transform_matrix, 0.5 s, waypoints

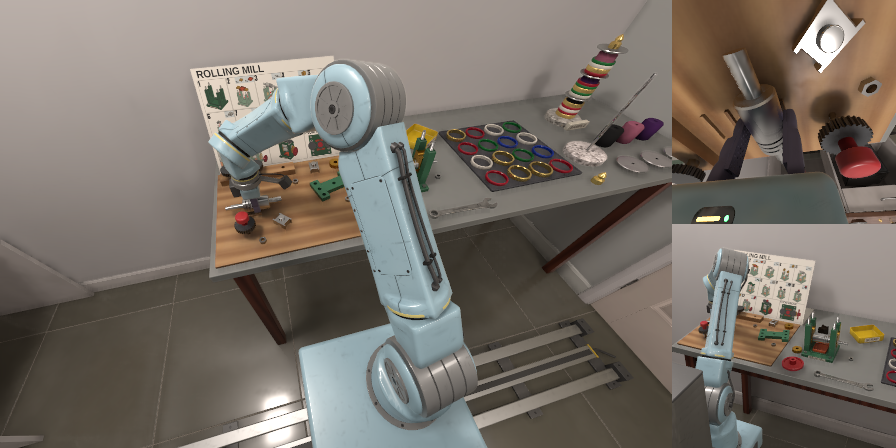R 527 256 43, -1 0 -100, -100 -1 1, 37. Base. Camera 14 166 556, 61 -16 -78, -25 -97 0
matrix: 0.005 -1.000 -0.009 0.527 -1.000 -0.006 0.001 0.256 -0.001 0.009 -1.000 0.043; gripper: 0.037
base: 0.000 0.000 0.000

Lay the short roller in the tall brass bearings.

matrix: -0.466 -0.885 -0.003 0.538 -0.885 0.466 0.004 0.177 -0.003 0.004 -1.000 0.101; gripper: 0.000
